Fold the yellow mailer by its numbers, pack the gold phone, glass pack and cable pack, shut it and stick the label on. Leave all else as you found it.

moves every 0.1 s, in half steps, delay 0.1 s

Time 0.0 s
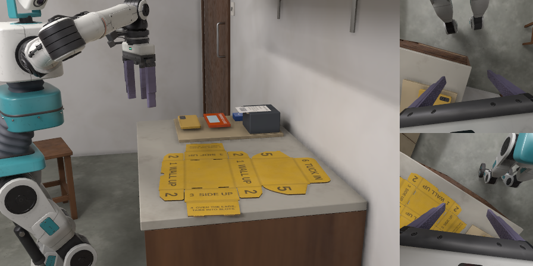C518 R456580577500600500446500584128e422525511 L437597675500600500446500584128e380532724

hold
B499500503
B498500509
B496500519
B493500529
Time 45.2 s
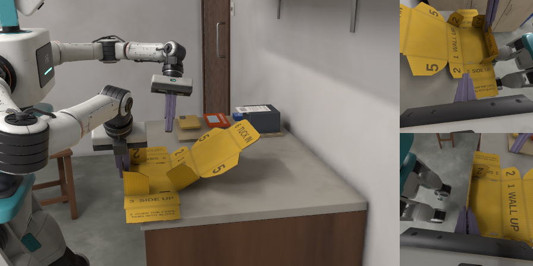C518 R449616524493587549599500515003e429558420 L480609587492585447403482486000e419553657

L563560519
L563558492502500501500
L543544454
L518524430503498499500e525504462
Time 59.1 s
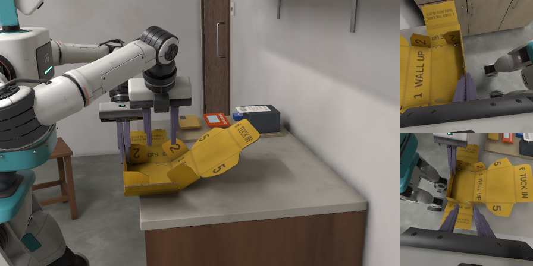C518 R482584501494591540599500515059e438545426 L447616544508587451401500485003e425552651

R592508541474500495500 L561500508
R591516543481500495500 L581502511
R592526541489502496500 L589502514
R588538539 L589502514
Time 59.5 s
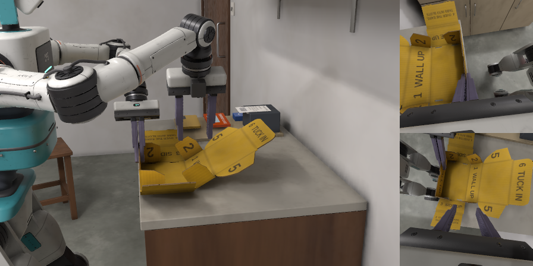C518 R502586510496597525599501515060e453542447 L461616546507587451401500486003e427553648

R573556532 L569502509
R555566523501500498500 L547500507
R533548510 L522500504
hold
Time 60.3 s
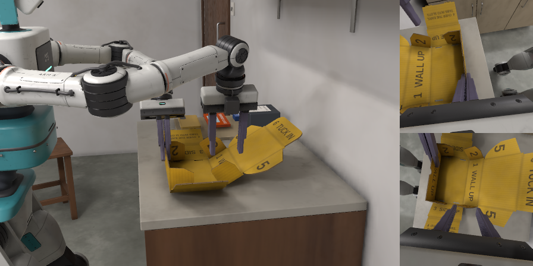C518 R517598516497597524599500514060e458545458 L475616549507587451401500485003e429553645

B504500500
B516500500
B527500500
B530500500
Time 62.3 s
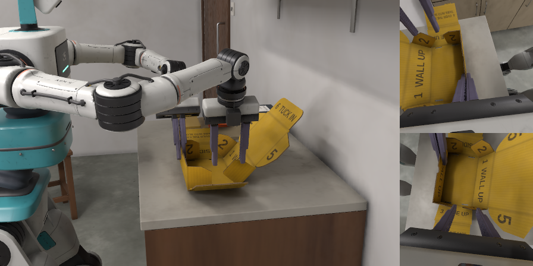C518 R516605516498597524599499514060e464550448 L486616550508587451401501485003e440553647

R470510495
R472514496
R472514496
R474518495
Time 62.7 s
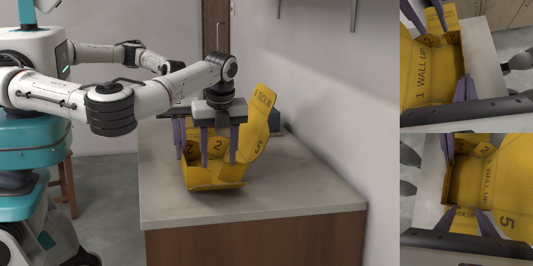C518 R510607515498597525599498514060e461551444 L486616550508587451401501485003e441553647

R481518495 L500500500500500500515
R489516496
hold
hold
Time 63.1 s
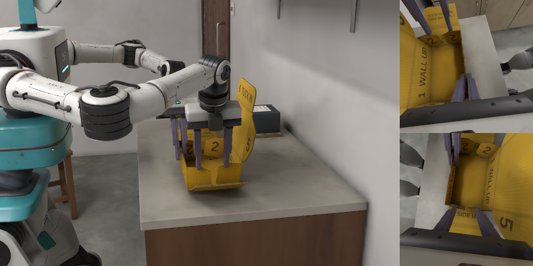C518 R507608515498597525599498514060e460552442 L486616550508587451401501485018e441553647

L501496503
L499474515
L496448528
L495438537
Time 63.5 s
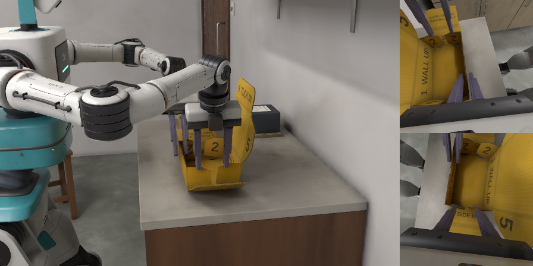C518 R507608515498597525599498514060e460552442 L485610554508587451401501485018e439551650

L492438538502504501500
L480442548508524496500
L469448561514546490534
L470452570517556489500
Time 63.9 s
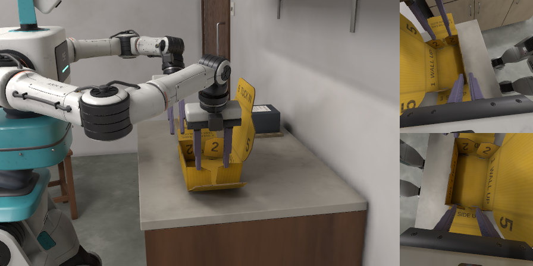C518 R507608515498597525599499514060e460552442 L481597564504589455400505502018e434544655

L479456573517558489500
L496462578517558489500
L513468584519558488500
L520472584519556488500
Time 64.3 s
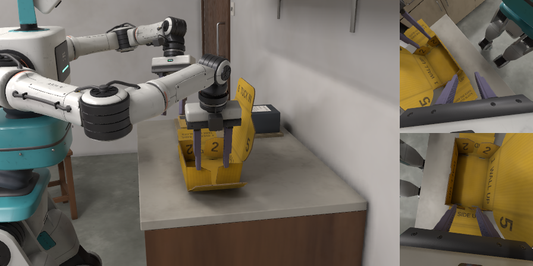C518 R507608515498597525599499514060e460552442 L479588582495594467411511545052e432539657

L524478584518556487500e501476496
L529500577518558487500e501482496
L530524569519558488500e507496492
L531550559519556488500
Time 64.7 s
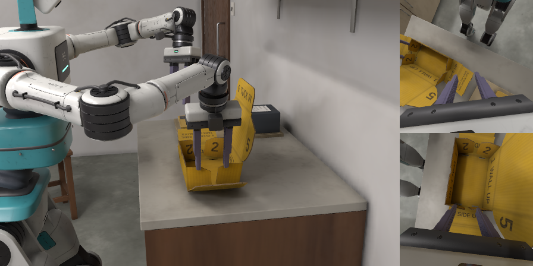C518 R507608515498597525599499514060e460552442 L485588598493598482440510579052e433537657

L533566553518556487500
L533572549518556487500
L529572543518554487500
L521578529512536490500
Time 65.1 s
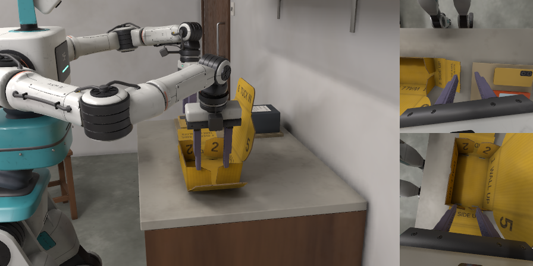C518 R507608515498597525599499514060e460552442 L492603609498600497478502598052e433542656

L513580518506516496500
L506552507
hold
hold
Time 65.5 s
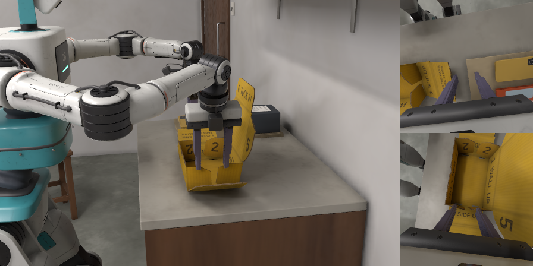C518 R507608515498597525599499514060e460552442 L493614611500600500485500599052e433546656

hold
R496512499499500504491 L505484491
R494512498 L508468478
R493514497 L510452463
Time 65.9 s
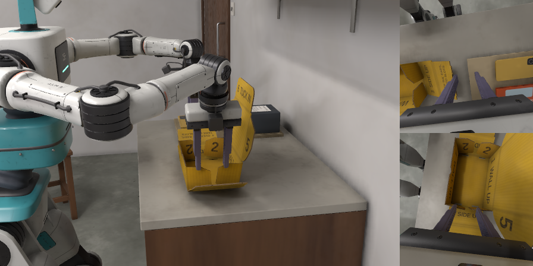C518 R507608515497597525599499514060e460552442 L494610610500600500485500599051e435545655

R493514497497500501500 L508442450502502501500
L509440437508502501500
L511446431515500501500
R498512499 L511456425516500502500
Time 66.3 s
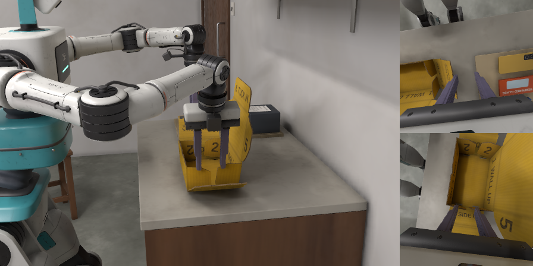C518 R506608515498597524599499514050e460552441 L496597598499600506486494599052e442538645

L512464423518500503500
L511474421518500503500e537456403
L510482423516500502500e528456402
L510496440504500500500e518480434
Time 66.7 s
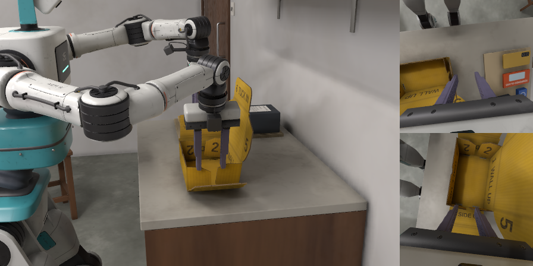C518 R506608515497597525599499514051e460552442 L498591581497598519486481597052e450530624

L508510456490500498500
L507524464475500497500
L506534466467500496500
L504544472463500495500
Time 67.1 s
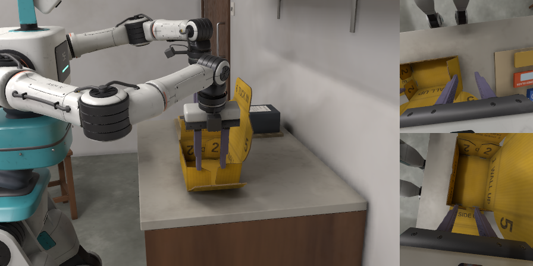C518 R506608515497597525599499514051e460552442 L500596571500600501486499599052e451533625

L504550478462500494500
L503550486463500495500
L502546494465500496500
L502536494475500497500
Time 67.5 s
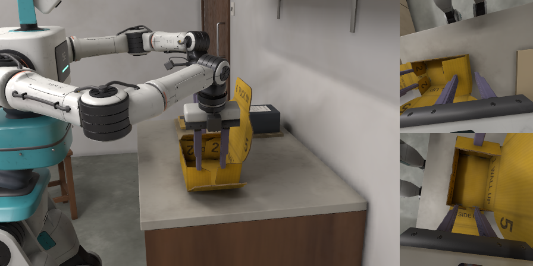C518 R506608515497597525599499514051e460552442 L500605568503597477486523596052e446544638

L503522493488500498500
L504512482496500499500
L504512478502500501500
L504520484514500503500
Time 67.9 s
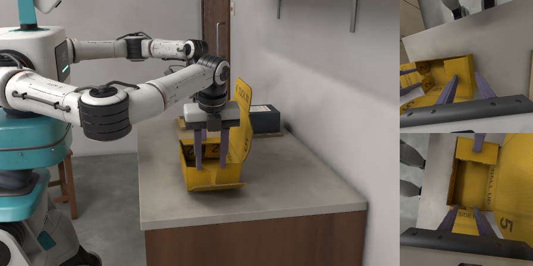C518 R506608515497597524599499514050e460552442 L501608565504596473486528595052e446547639

L500528494526500504500
L500532500533500504500
L500536506532500506500
L499538515526500505500
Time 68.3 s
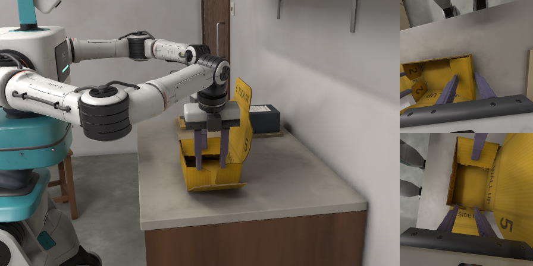C518 R506608515497597525599499514050e460552442 L500614565501600494486506599052e451545627

L497538520518500503500
L497532520510500502500
L498524516506500500500
L498518516510500502500
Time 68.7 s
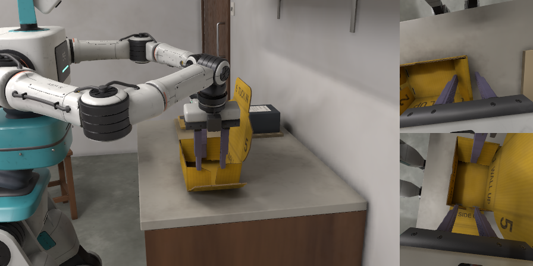C518 R506608515497597525599499514050e460552442 L500619567501600499486501599053e452546625

L499514515514500503500
hold
R498512499
L501506509504498501500
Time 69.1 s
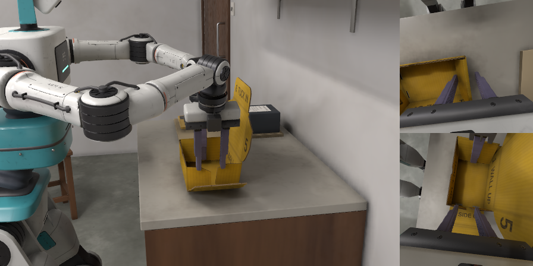C518 R506608515497597525599499514050e460552442 L500620568500600504486496599053e452546623

L499504508504498501462
L500504506
hold
hold
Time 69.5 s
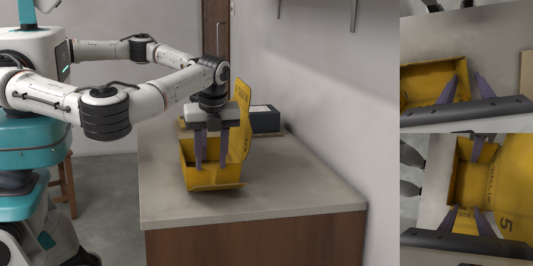C518 R506608515497597525599499514050e460552442 L500620569499600505485495599052e452546622

R498512499
hold
hold
L502504505504500500492
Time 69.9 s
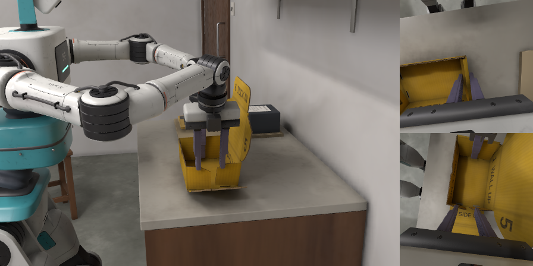C518 R506608515497597525599500514050e460552442 L500620569499600504486496599019e452546623

hold
hold
hold
L501502503
hold
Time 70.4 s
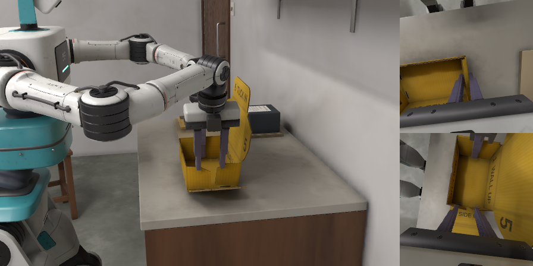C518 R506608515497597525599500514050e460552442 L500621569499600505486495599016e452546623

L501502503
hold
hold
L501502503502500501504
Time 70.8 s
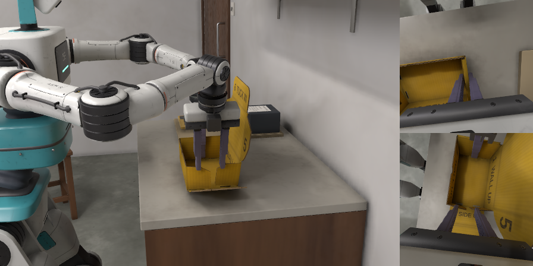C518 R506608515497597525599500514050e460552442 L500621569499600505486495599015e452546623

hold
hold
L502502501504500501504
L500502500504500501504
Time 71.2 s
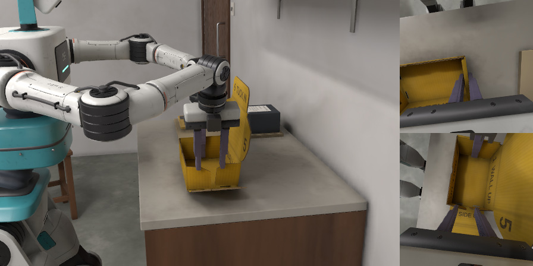C518 R506608515497597525599500514050e460552442 L500621569499600505486495599012e452546623

L500502500502500501504
hold
L501502498504498501504
hold
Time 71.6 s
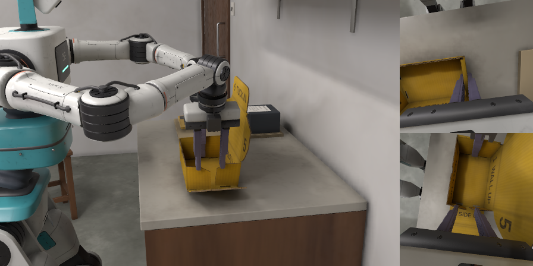C518 R506608515497597525599500514050e460552442 L500620569499600504486496599010e452546623

L500504500504500500500
hold
hold
hold
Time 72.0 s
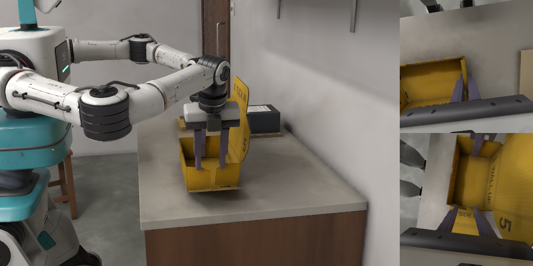C518 R506608515497597525599500514050e460552442 L500620569499600504486495599010e452546623

R495472502498500499510 L503504499
R488438510499498497500 L504504500504502500500
R470440536508496484500
R449468558515494471500
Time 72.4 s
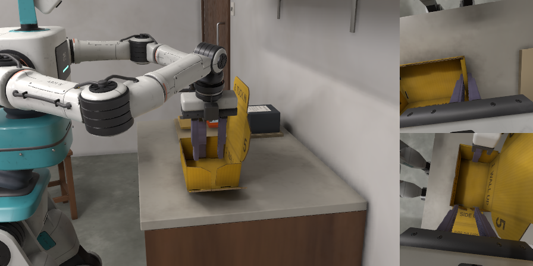C518 R502599518501596526599495515060e459549440 L500621569499600504487496599010e452546623

R439486567517494466500 L499506502
R437494572518494468500 L499512502
R438500575518494470500 L499516502
R443502577518492468500 L499514502
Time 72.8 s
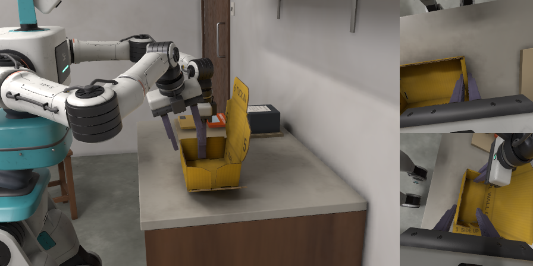C518 R489597534524589539593468517060e456551436 L500622569500600504487496599010e452547623

R451506584518492468500 L499514502
R461510588518494470500e524526539
R475516589516494474500
R491528586512494479500
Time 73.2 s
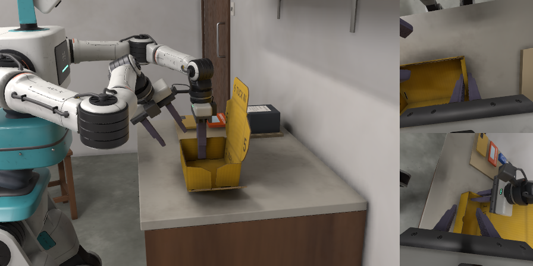C518 R480600555542575552581444516060e460557444 L500622569500600504487496599010e452547623

R516544577507498488500
R533554561
R526550533
R512540507
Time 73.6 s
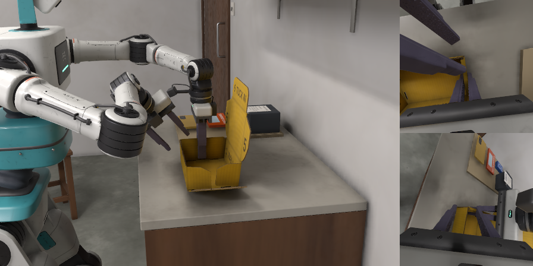C518 R484609566544572553579441515060e464566456 L500622569500600504487496599010e452546623

R506534496
R505538491
R505540491
L499514502506500502510
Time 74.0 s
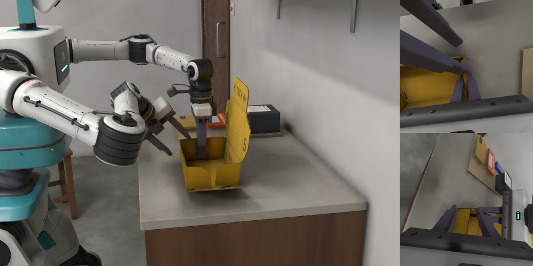C518 R484611566546569556577437514063e462569454 L500622569500600504487496599011e452547623

L499514502506500502509
hold
hold
hold
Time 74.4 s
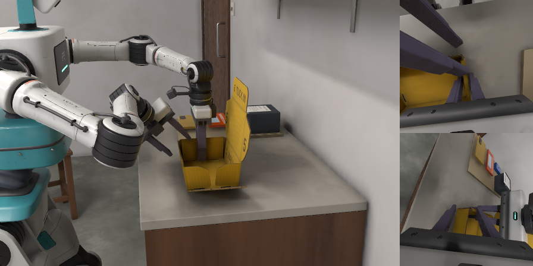C518 R484611566547568557576436513063e462570454 L500623569499600506487494599020e452547622

R504538489491502512500
hold
L504500501500500500500
R505536491491504512507
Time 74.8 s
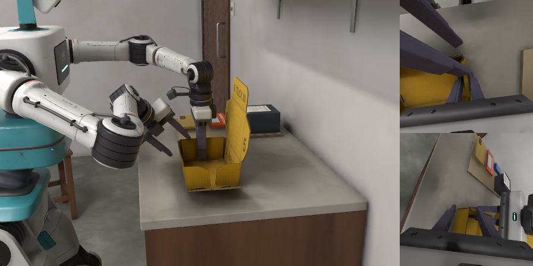C518 R484611566547568557576436513063e462570453 L500623569499600506487494599020e452547622

hold
hold
hold
hold
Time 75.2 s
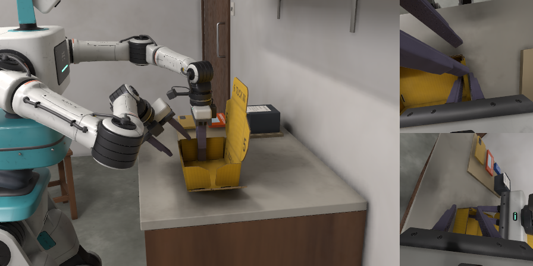C518 R484611566547568557576436513063e462570453 L500623569499600506487494599020e452547622

L504504501
hold
L504504501
hold
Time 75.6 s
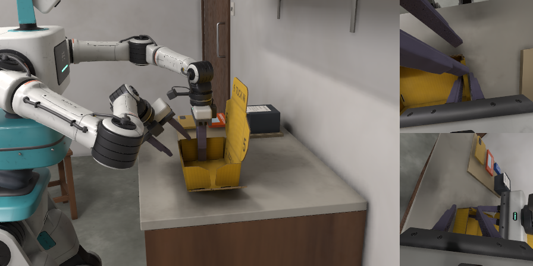C518 R484611566547568557576436513063e462570453 L500623569499600506487494599020e452547622

hold
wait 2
L503502503
L502502505
L502502507
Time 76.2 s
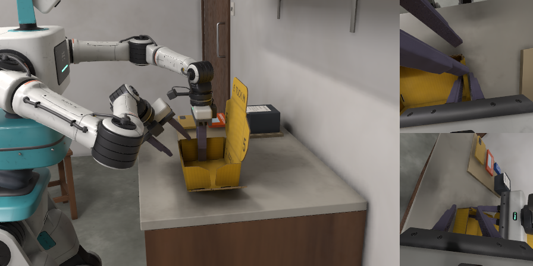C518 R484611566547568557576436513063e462570453 L500623570499600506487494599020e452547622

L503502510
L502502511
L502502511
R504536489 L502502511
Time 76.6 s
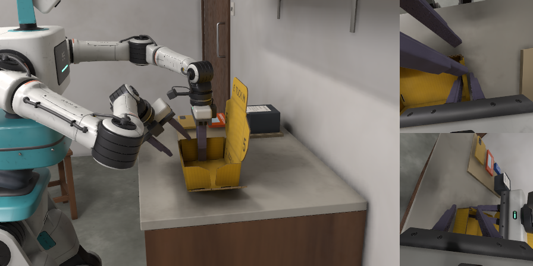C518 R484611566547568557576436513063e462570453 L500623570500600505487495599021e452547623

L502502511
hold
hold
L502502511
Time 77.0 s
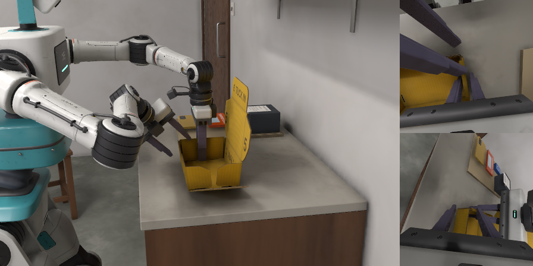C518 R484611566547567557576436513063e462570453 L500623570500600505487495599021e452547623

L501502513
hold
hold
L500502511
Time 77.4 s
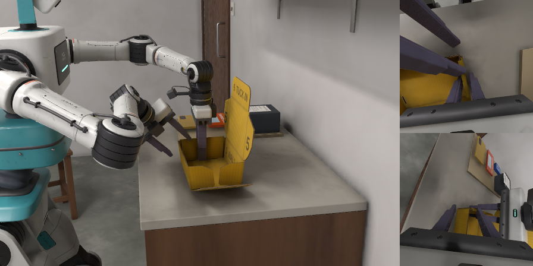C518 R484611566547568557576436513063e462570453 L500623571500600505487495599021e452547624

hold
L500502511
hold
hold
hold
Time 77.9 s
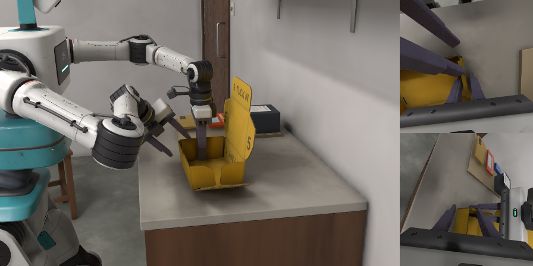C518 R484611566547568557576436513063e462570453 L500623571500600505487495599021e452547624

R504524491 L501502503502492501500
R504514491 L501500496502486501500
R504496491 L503500497502490501500
R500478489493500506500e512468502
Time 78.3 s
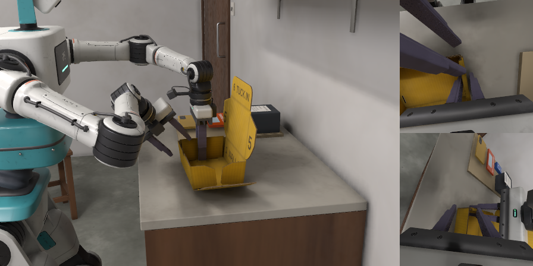C518 R484611565544571554579440514060e463568454 L500623571499600506480494598020e452547623

R488454476497492501500 L500500500
R476444455498486499500 L498500499500500500497
R485450437496486500500 L498500499502500501496
R501462430491486501500 L500502500502500501509
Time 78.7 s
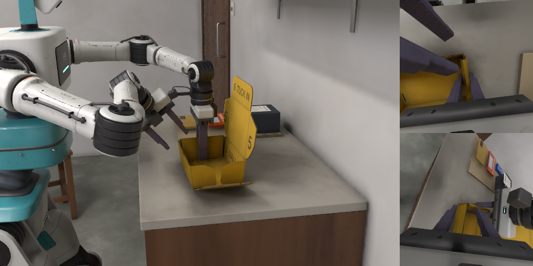C518 R481601558541572556578440521060e460559444 L500623570499600506480494598020e452547623

R521474427487484501500
R534482425483480500500
R541486426481478499500
R539488431481480499500
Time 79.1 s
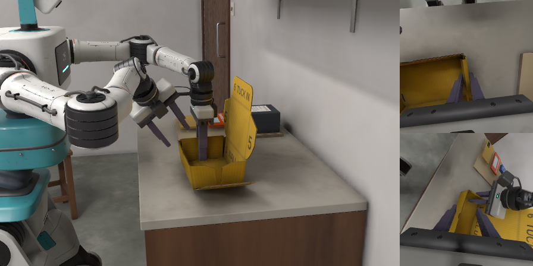C518 R486596542533578553574443537060e452550431 L500623570499600506480494598019e452547623

R524492458487488500500
hold
hold
hold
